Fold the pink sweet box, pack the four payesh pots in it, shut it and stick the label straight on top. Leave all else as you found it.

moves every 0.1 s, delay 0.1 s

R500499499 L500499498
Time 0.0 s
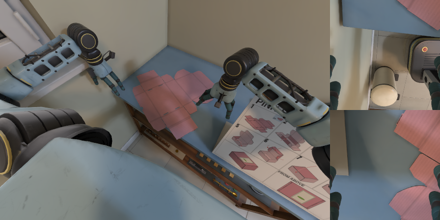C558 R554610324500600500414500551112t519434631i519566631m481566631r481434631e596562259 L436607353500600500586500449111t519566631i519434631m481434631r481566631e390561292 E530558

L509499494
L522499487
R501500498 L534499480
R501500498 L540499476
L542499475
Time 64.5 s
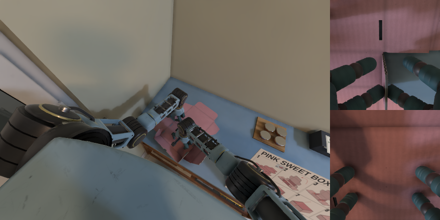C558 R527688312500600500430500572070t519457629i519543629m481542629r481457629e560599253 L520679350500600501430500572029t518529631i519483625m481493623r481508624e470607295 E530558

hold
hold
L499501498
Rm500503501 L498499495e500503493
L494496491
L489494487
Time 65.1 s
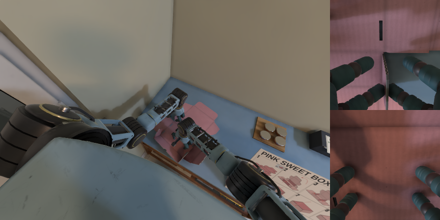C558 R527688312500600500430500572070t519457629i519543629m481542629r481457629e560599252 L520679350500600501430500572033t518529631i519480628m481494625r481509626e470608294 E530558

Rt500501501 L484494484
L480495481
Ri500500501 L479499480
L478503480
Rt499501501 L480507480
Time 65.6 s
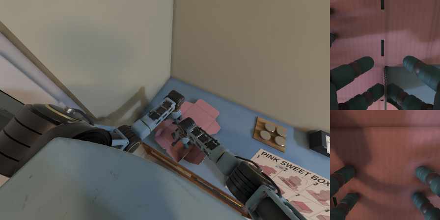C558 R527688312500600500430500572070t519457629i519543629m481543629r481457629e560599252 L514676344500600501430500572033t518529631i519479628m481493626r481508627e463612287 E530558

Rr500502501 L482510482i500496502
L485513486
L488514489i500496502
L491512492i500496502
L493511494
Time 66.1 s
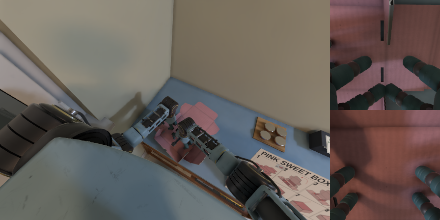C558 R527688312500600500430500572070t519457629i519543629m481543629r481457629e560599253 L507680337500600501430500572036t518529631i519476629m481494626r481507626e457614280 E530558

Rt500501500 L496512496502500497500
Rr500502500 L498515497505500495500
L499517499506500494500
L499518500505500494500
Rm500503500 L499513500
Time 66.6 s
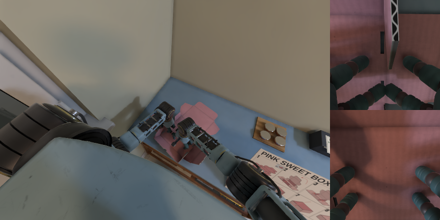C558 R527688312500600500430500572070t519457629i519543629m481543629r481457629e560599252 L505686335504600504430500572039t518529631i519474631m481494626r481507626e453615277 E530558

Ri500499500 L500509500502500498500
Rr500501500 Li500499501
Rt499499500 Lt500500501i500500502
Lt500500502i500502502
Li500503502
Lt500499502m500490504r500510504
